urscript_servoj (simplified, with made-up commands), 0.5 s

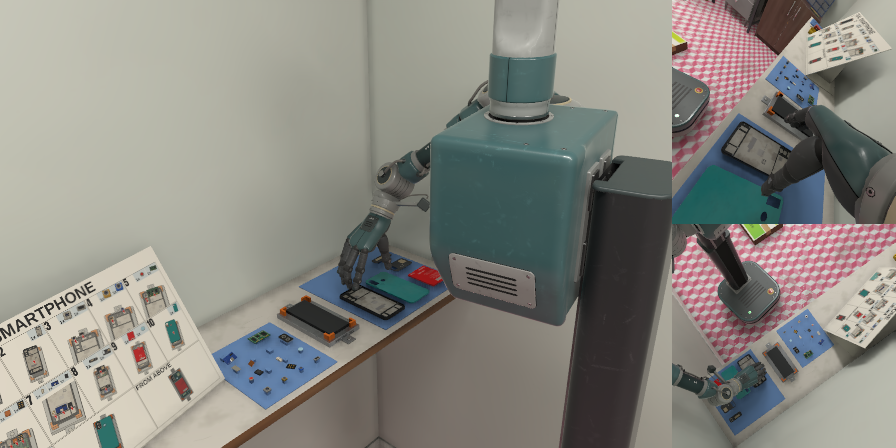R joints 85 63 -127 77 -32 47 78, 479 -331 935, 0 0 -100, 18 98 0, 96, tips 15 -12 123, 21 106 124, 4 106 125, -13 107 122, -28 104 102. Torso joints 860. Base. Camera -190 711 1630, 54 -74 -41, -82 -57 -5
servoj([1.4921, 1.1039, -2.2095, 1.3436, -0.5568, 0.8128, 1.3548])
rq_move(0)
set_thumb([0.015, -0.012, 0.123])
set_index([0.021, 0.106, 0.124])
set_middle([0.004, 0.106, 0.125])
set_ring([-0.013, 0.107, 0.122])
set_little([-0.028, 0.104, 0.102])
set_torso([0.860])
set_base([0.000, 0.000, 0.0000])

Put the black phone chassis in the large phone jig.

servoj([1.3077, 1.0529, -2.0987, 1.2300, -0.5007, 0.8020, 1.2455])
set_base([0.000, 0.000, 0.0001])
